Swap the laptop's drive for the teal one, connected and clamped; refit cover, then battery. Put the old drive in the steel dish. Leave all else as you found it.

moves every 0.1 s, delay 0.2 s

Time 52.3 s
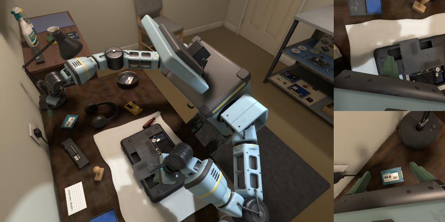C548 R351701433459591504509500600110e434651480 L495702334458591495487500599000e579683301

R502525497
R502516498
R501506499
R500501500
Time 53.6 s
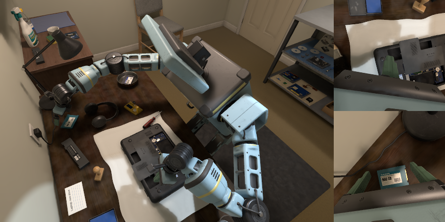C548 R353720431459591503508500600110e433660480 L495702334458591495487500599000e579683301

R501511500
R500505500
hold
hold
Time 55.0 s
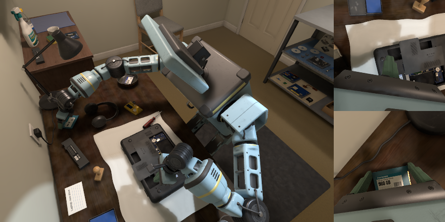C548 R353728431460592503508500600099e433665478 L495702334458591495487500599000e579683301

R500489500
R500476500500499500500
R500461499500498501500
R501452498501497501500
R507454495501496500500
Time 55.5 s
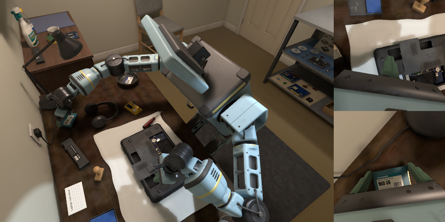C548 R353721431460591503507500600099e433662479 L495702334458591495487500599000e579683301

R516464490500495500500
R526476485500495501500
R534486480500494501500e502485513 Le500500500
R540495475501494501500
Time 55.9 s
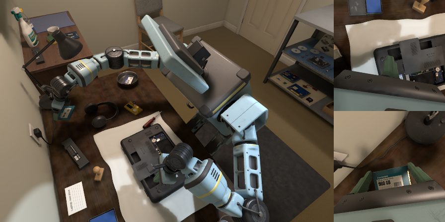C548 R358703428458591501500499600099e433653483 L495702334458591495487500599000e579683301

R544499473500494500500
R546500472500493500500
R546499473500493501500
R546500472500494501500
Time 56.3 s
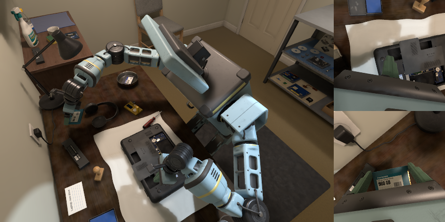C548 R376701418457590497491499600099e434648488 L495702334458591495487500599000e579683301

R546500472501494500500e502491489
R546500472501493500500
R547499472500493501500
R546499472500493501500
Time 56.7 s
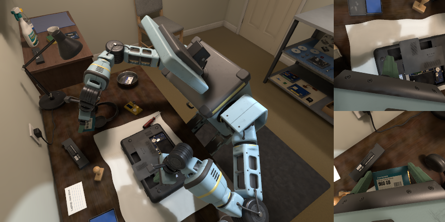C548 R397701406456589494481497598099e434645485 L495702334458591495487500599000e578684300

R546500473500494501500
R546500472500494501500
R546500472500493501500e505495472
R546500472500493501500e507493470
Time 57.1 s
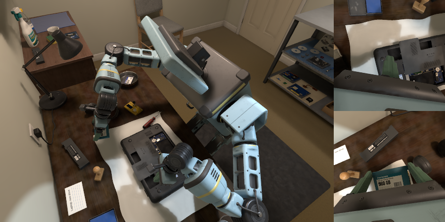C548 R417701394455589489472497596099e435643477 L495702334458591495487500599000e578684300

R546499472500493501500e509493468
R546500473500494500500
R545499472500494501500
R546500472500493501500
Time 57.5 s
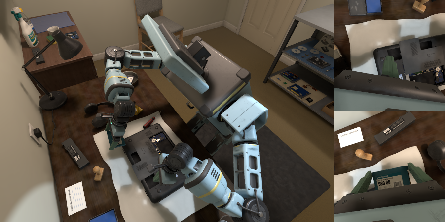C548 R438701381454588485462496592099e439641464 L495702334458591495487500599000e579683301

R545500472500493501500
R542502475500493501500e518497467
R537506478500494501500
R528519483500495500500
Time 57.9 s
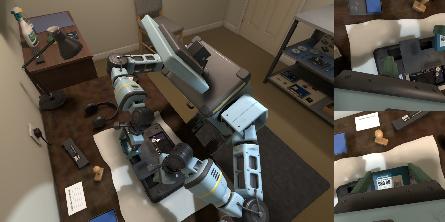C548 R458701369455587481453495588099e445640448 L495702334458591495487500599000e578683301

R519531488500496500500
R509523494499497500500
R503508499
R500500501500500500500
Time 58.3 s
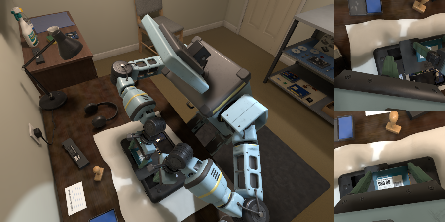C548 R470710363456587478447495585099e451644438 L495702334458591495487500599000e579683301

hold
B499500500
R500500500 B491500500
B476500500
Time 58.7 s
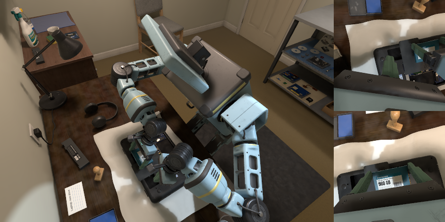C548 R470711363455587477447495584099e451645437 L495702334458591495487500599000e579683301

B461500500
B451501500
B447501500
B449500500
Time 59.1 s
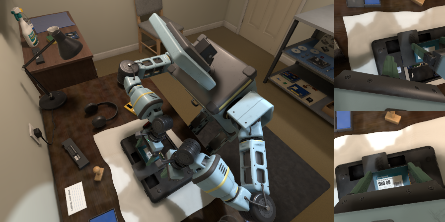C548 R480711369456587477447495584099e459645442 L505702340458591495487500599000e586683306

B458500500
B471500500
B488500500
hold
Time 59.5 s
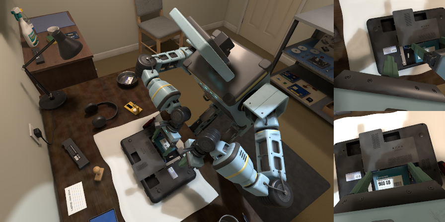C548 R498710381455586477447495584099e477645454 L523701352458590494487500599000e605683317

hold
hold
hold
hold
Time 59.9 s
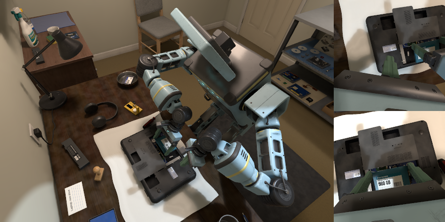C548 R498711381456587477447495584099e480645455 L523702352458591495487500599000e607683319

hold
R501509500
R502515501
R501512501
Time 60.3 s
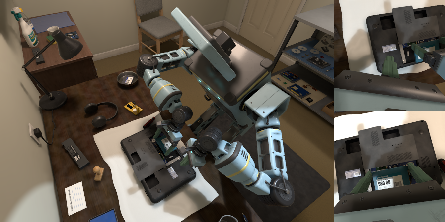C548 R498711381455586477447495584099e480645455 L524702352458591495487500599000e607683319

R500505500
hold
hold
hold
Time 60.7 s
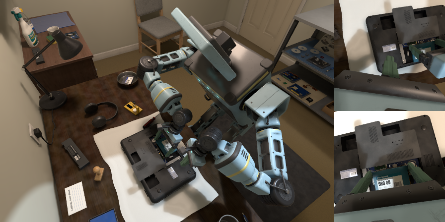C548 R499715381455587477447495584099e480648455 L524702352458591495487500599000e607683319

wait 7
R499500500
hold
hold
hold
R500504500 L500511500
R499508500500501500500 L500522500
R500509500 L500527500
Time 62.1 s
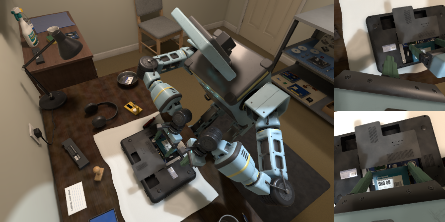C548 R499715381455587477447495584099e480648455 L524702352458591495487500599000e607683319

R501507499 L499526500
R503504499 L499526500
R505502499500500499500 L500524499
R504503500500500496500 L501515499
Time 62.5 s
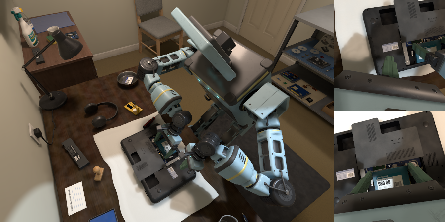C548 R498719381455586477447495585099e480650454 L523712352458591495487500599000e611688320

R501505500500500494500 L500505500
R500507500501500492500
R499507500501500492500
R499505500
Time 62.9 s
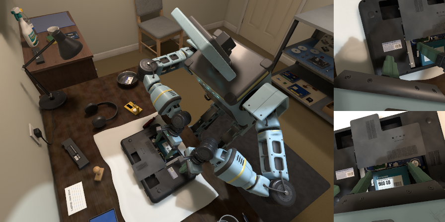C548 R499720381459588478447497585099e479652455 L523719352458591495487500599000e613690321

R500502500500500499510
R500502500500500499505
hold
hold
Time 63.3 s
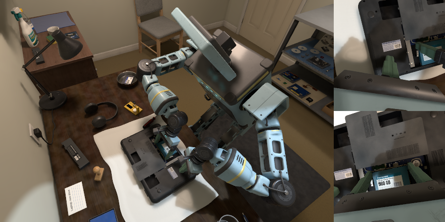C548 R499722381465591479447500585103e478654456 L523719352458591495487500599000e613690321

hold
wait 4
L499500499
hold
hold
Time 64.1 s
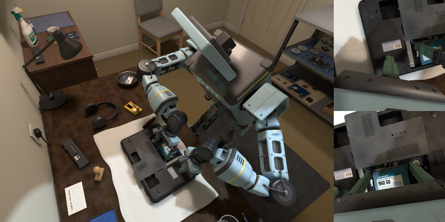C548 R499722381466592479447500585105e478654456 L523719352458591495487500599000e613690321

hold
R500494500
R501487501499500500490
R508489505499500500476
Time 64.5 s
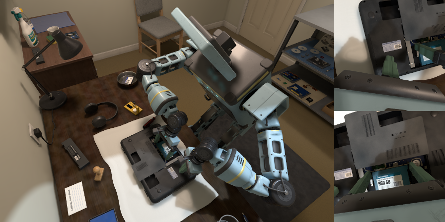C548 R499722381466592479447500585105e478654456 L523719352458591495487500599000e612690321

R515498510
R511501508e502496498
hold
hold
